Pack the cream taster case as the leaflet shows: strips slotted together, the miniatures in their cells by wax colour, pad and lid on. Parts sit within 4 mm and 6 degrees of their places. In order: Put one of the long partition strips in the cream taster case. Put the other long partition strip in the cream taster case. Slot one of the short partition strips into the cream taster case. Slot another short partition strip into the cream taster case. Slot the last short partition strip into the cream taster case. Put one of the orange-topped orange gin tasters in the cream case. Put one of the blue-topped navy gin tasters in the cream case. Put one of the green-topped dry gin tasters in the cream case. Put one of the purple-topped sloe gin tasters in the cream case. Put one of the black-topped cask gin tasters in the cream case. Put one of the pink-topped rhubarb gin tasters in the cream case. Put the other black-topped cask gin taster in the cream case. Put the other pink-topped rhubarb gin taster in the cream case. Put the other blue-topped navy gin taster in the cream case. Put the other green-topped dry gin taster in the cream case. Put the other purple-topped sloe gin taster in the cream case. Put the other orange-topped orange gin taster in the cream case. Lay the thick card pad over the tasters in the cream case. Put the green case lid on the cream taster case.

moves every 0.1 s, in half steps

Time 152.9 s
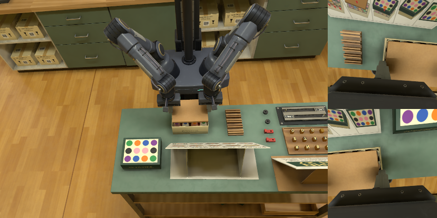C556 R478784437501600500400501503000e428684482 L528784436499600500400499503000e576681480

R513502499499498496500 L490502498
R514504497 L490504498
R513504496 L490504498499498504500
R513504496 L490504501
R511504500 L490504501
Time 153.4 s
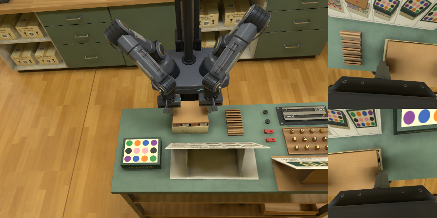C556 R479786436501600500400501503000e429685480 L528786435499600499400499502000e575681479

R507500502 L496502501
R500498503 L501500501
R494498503 L507500502
R489498503 L513498502
R490498501 L511498503
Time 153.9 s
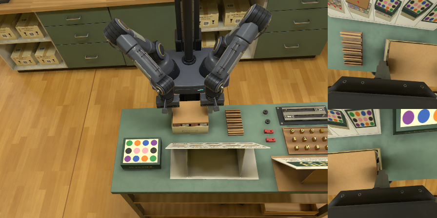C556 R477786436503600500400503502000e428685481 L530786435497600499400497502000e576681479

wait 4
R500500503
L499500501
R499500501
hold
L499498501
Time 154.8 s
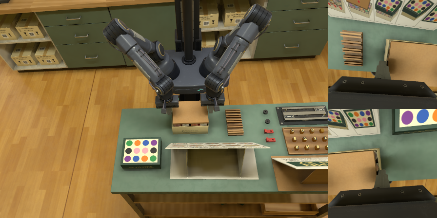C556 R477786436503600500400503502000e427685481 L530786435497600499400497502000e577681480

hold
R500498503
R500492503 L501492501
R499486501 L500486500
R489480494 L489474494499500501500
R473478484 L473466484494500500500
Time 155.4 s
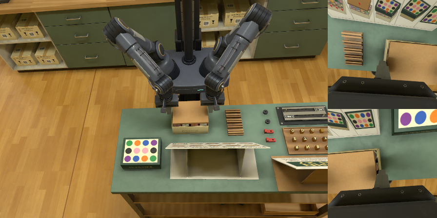C556 R476784435503600499400503502000e427684483 L529784434497600499400497502000e577681481

R445482467 L450462465489500500500
R420490449 L425462448483500500500
R399500436 L404470432477500500500e450514457
R385508427 L390478420473500501500e433520448
R380512424 L383490416472502502500
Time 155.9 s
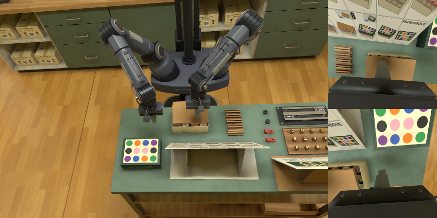C556 R455782421503600500400503502000e421687483 L509776419497598483400498502000e566683473

R380512424e464540468 L383496416472502502500
R378512423e462546464 L383508416472500502500
R378512423e465550458 L387518417472500502500
R385516427e471554456 L397538425473500501500
R398518435e475556454 L412552435473500501500
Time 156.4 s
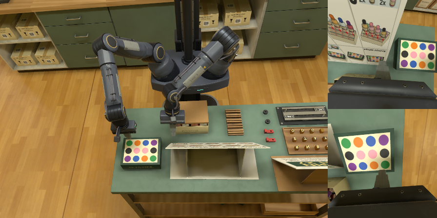C556 R423786401503600500400503502000e412699474 L479779398497592461400498503000e540693461

R422524451500502503500e484550460 L434556452479500501500
R448528467e488542467 L455552468486500503500
R475526483 L478540483
R493518493 L494526494496500501500
L503510500
